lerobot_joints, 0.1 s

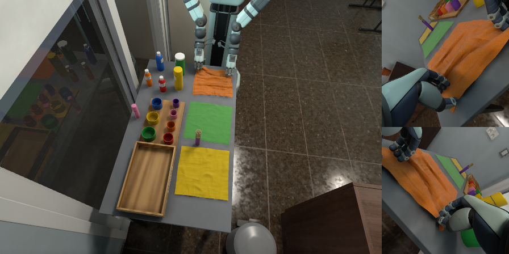R joints 112 7 32 109 31 36 -2, 509 -86 8, 7 0 -100, 99 10 7, 0, tips 14 36 103, 18 49 105, 4 47 104, -11 44 102. L joints 111 4 35 105 39 25 9, 506 86 2, -5 -1 -100, -100 -7 5, 29, tips 13 -19 104, 18 -60 105, 3 -61 105, -10 -60 102. Torso joints 726. Base. Camera 1487 21 971, -49 -8 -87, -18 98 1
{"right_j1.pos": 112.0, "right_j2.pos": 6.5, "right_j3.pos": 32.2, "right_j4.pos": 109.5, "right_j5.pos": 31.1, "right_j6.pos": 35.6, "right_j7.pos": -2.0, "right_grip.pos": 0, "right_thumb_x.pos": 14.4, "right_thumb_y.pos": 36.3, "right_thumb_z.pos": 102.6, "right_index_x.pos": 18.3, "right_index_y.pos": 48.7, "right_index_z.pos": 105.2, "right_middle_x.pos": 3.7, "right_middle_y.pos": 46.6, "right_middle_z.pos": 103.7, "right_ring_x.pos": -10.6, "right_ring_y.pos": 43.6, "right_ring_z.pos": 102.0, "left_j1.pos": 111.2, "left_j2.pos": 4.1, "left_j3.pos": 35.0, "left_j4.pos": 104.8, "left_j5.pos": 39.0, "left_j6.pos": 25.2, "left_j7.pos": 9.1, "left_grip.pos": 36, "left_thumb_x.pos": 12.5, "left_thumb_y.pos": -19.1, "left_thumb_z.pos": 104.4, "left_index_x.pos": 17.7, "left_index_y.pos": -60.1, "left_index_z.pos": 105.2, "left_middle_x.pos": 3.1, "left_middle_y.pos": -61.5, "left_middle_z.pos": 105.2, "left_ring_x.pos": -10.4, "left_ring_y.pos": -59.6, "left_ring_z.pos": 102.1, "t1.pos": 726.3, "forward.pos": 0.0, "left.pos": 0.0, "turn_left.pos": 0.0}

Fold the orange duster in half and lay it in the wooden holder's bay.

{"right_j1.pos": 112.8, "right_j2.pos": 6.4, "right_j3.pos": 32.6, "right_j4.pos": 112.8, "right_j5.pos": 32.9, "right_j6.pos": 37.6, "right_j7.pos": 0.5, "right_grip.pos": 0, "right_thumb_x.pos": 14.9, "right_thumb_y.pos": 50.0, "right_thumb_z.pos": 96.4, "right_index_x.pos": 17.2, "right_index_y.pos": 37.5, "right_index_z.pos": 101.0, "right_middle_x.pos": 3.2, "right_middle_y.pos": 44.8, "right_middle_z.pos": 102.3, "right_ring_x.pos": -10.6, "right_ring_y.pos": 43.5, "right_ring_z.pos": 102.0, "left_j1.pos": 111.5, "left_j2.pos": 3.9, "left_j3.pos": 35.3, "left_j4.pos": 108.1, "left_j5.pos": 40.3, "left_j6.pos": 27.0, "left_j7.pos": 11.7, "left_grip.pos": 34, "left_thumb_x.pos": 12.3, "left_thumb_y.pos": -19.2, "left_thumb_z.pos": 104.5, "left_index_x.pos": 17.7, "left_index_y.pos": -59.3, "left_index_z.pos": 105.1, "left_middle_x.pos": 4.1, "left_middle_y.pos": -58.5, "left_middle_z.pos": 105.1, "left_ring_x.pos": -10.3, "left_ring_y.pos": -59.8, "left_ring_z.pos": 102.1, "t1.pos": 726.2, "forward.pos": -0.1, "left.pos": 0.0, "turn_left.pos": 0.0}
